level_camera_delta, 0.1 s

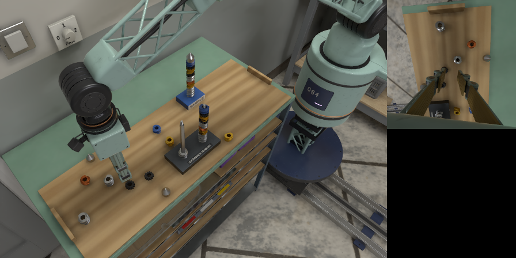R -212 776 435, 2 100 2, -52 0 86, 42. Camera 858, 0 80 60, 100 0 0

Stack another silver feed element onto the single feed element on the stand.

R463505492498508503500
